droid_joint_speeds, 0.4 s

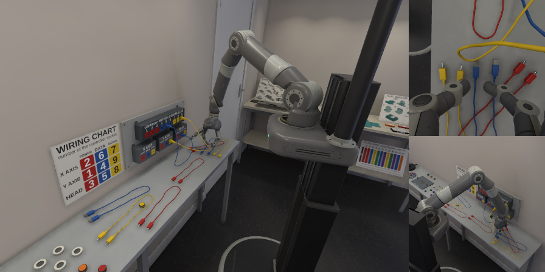R joints 36 57 -8 99 18 33 -64, 479 -346 904, 5 8 -99, 99 -16 4, 21, tips 0 -23 176, 30 125 157, 0 21 178, -30 125 157. Torso joints 951. Base. Camera 250 907 1523, 19 -89 -41, -97 -23 6

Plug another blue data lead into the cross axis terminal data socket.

[0.01, 0.05, 0.01, -0.03, 0.00, -0.02, -0.01, 0.86, 0.000, 0.000, 0.000, 0.000, 0.000, 0.000, 0.000, 0.000, 0.000, 0.000, 0.000, 0.000, 0.000, 0.000, 0.000, 0.000]
